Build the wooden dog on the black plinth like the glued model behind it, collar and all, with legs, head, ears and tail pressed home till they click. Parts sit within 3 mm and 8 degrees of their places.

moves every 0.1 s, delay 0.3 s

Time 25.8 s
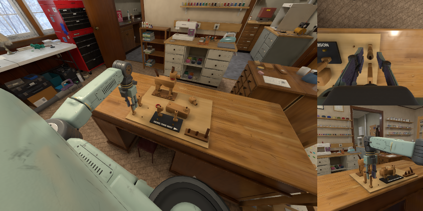C544 R459619371500600500408500540036e431569286 E534545

hold
hold
hold
hold
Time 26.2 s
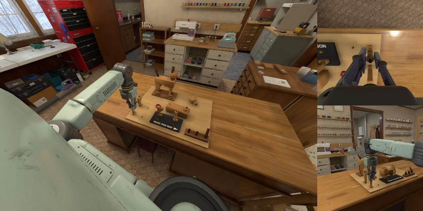C544 R459622371500600500408500540017e431570286 E534545

hold
hold
R500498500
R500491500
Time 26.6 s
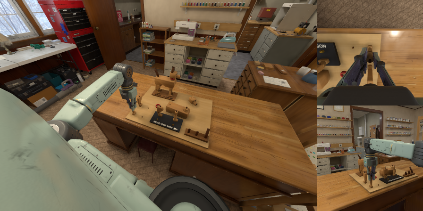C544 R459622371500600500408500540014e431570286 E534545

R502482499500501500500
R510477496500505500500e502491502
R520478492500512500500e502492502
R535482487500522500500e502493502
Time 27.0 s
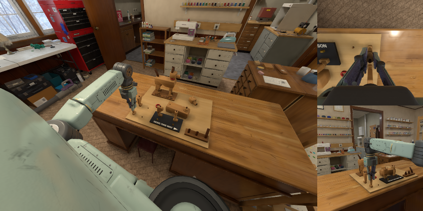C544 R459620371500600500408500540014e431569286 E534545

R547487482499530500500e504494506
R553493480499536500500e505484504
R552497481499539500500e507486508
R550499481499541500500
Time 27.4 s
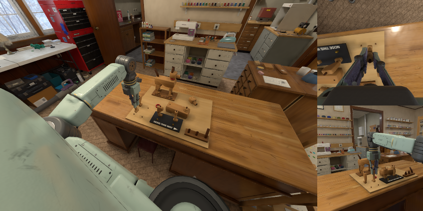C544 R470611367499600501420499560014e432565287 E534545

R549500481499541499500
R550502481499541499500
R551503481499540500500
R553505480500536500500
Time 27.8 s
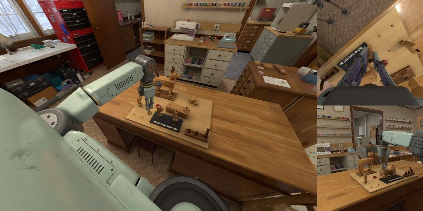C544 R489609360498600500460499591014e434561290 E534545

R551506481500531499500
R540507484499522499500
R528508489499513499500
R515506494500506499500
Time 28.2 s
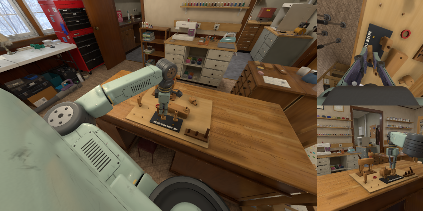C544 R511611351498600501517500599014e440563298 E534545

R504502499500502500500
hold
hold
hold
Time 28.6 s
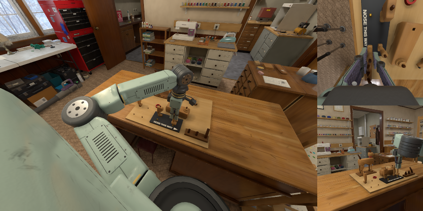C544 R524614346499600500539500592014e445564305 E534545

R500500500
R500503500
R500506500500499499500
R499508500
R499508500
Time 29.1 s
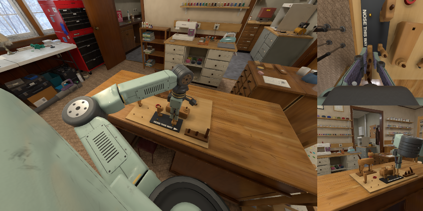C544 R524614346499600500540500592014e445564305 E534545

R500507500
R500506500
R500506500500499500500
R500507500
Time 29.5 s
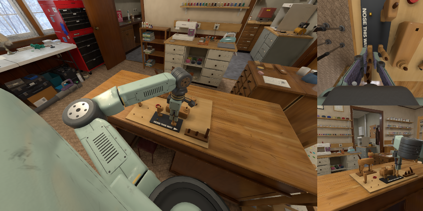C544 R524617346500600500539500592014e444566305 E534545

R500507500
R500508500
R500510500
hold
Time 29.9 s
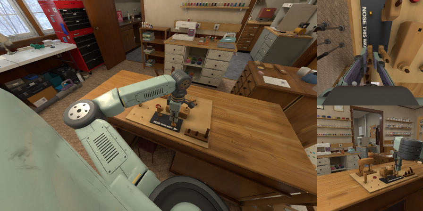C544 R524619346500600500538500592014e444567305 E534545

hold
R500505500
R500501500500500500511
hold
R500500500
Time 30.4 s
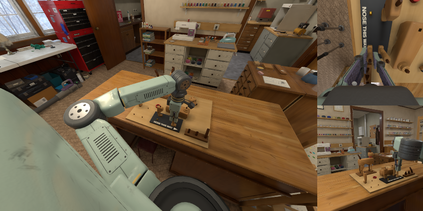C544 R524619346500600500538500592014e444568305 E534545

hold
R500498500
R500492500
R500484500
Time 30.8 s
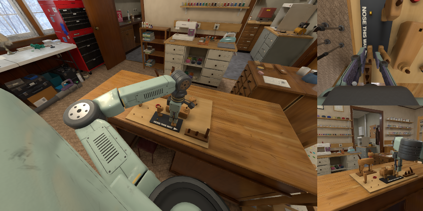C544 R524619346500600500538500592025e444567305 E534545

R500476500
R499472502500499500511
R492473507500495500500
R483479514500489500500e497479490
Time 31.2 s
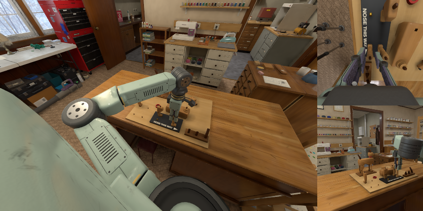C544 R524615346500600501538499592025e444566305 E534545

R470486524500480500500e495475485
R460491533500471500500e494483486
R454497537500464500500e494492489
R454501537500460500500
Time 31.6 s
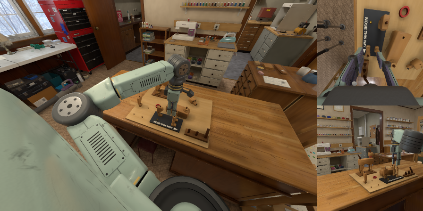C544 R519604350500600501527499596036e444559303 E534545

R455503536500458500500
R457504535500458500500
R456506536500458501500
R455507537501459501500
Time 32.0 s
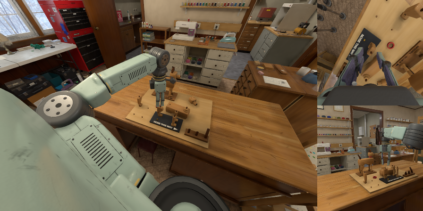C544 R500603366500600500474500597036e442554298 E534545

R455509537501463501500
R457510535501469501500
R465512528501478501500
R477512519501487501500
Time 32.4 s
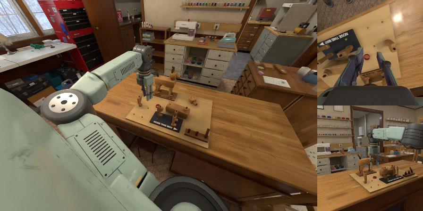C544 R481605381501600499423501564036e443553299 E534545

R488508511501494501500
hold
R500501500500500500500
hold
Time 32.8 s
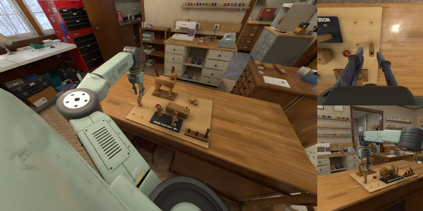C544 R468610392500600500408500539036e446556304 E534545

hold
hold
hold
R501507501
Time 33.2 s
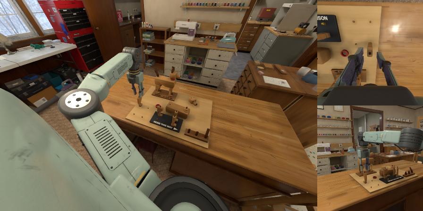C544 R467610392500600500408500539036e446557305 E534545

R501514501
R501520500
R500521500
R500520500501501500500
R500516500501501501464
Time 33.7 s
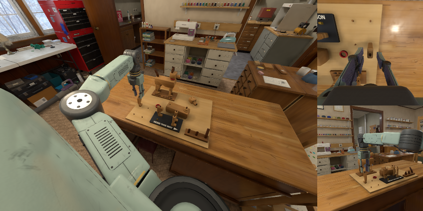C544 R468614392500600500408500539036e446558305 E534545

R500509500
R500503500500500500500
hold
hold
